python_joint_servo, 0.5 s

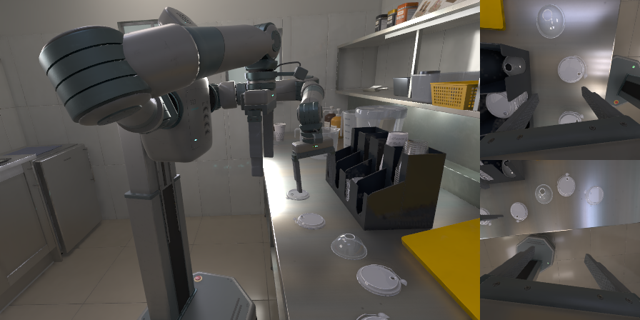R joints 113 63 -90 131 -69 98 -110, 424 -307 303, 0 0 -100, 0 -100 0, 128. L joints 93 16 -101 107 -96 83 26, 546 5 116, 10 5 -99, -91 -40 -11, 110. Torso joints 755. Base. Camera 543 -890 494, -28 91 -30, 96 27 -6
right.servo_j([1.966, 1.101, -1.577, 2.295, -1.206, 1.708, -1.923])
right.gripper.move(0.128)
left.servo_j([1.624, 0.275, -1.760, 1.873, -1.678, 1.441, 0.456])
left.gripper.move(0.110)
torso.move(0.755)
base.move(0.000, 0.000, 0.000)

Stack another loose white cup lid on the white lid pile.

right.servo_j([1.955, 1.100, -1.563, 2.296, -1.207, 1.713, -1.918])
left.servo_j([1.538, 0.131, -1.773, 1.757, -1.704, 1.429, 0.773])
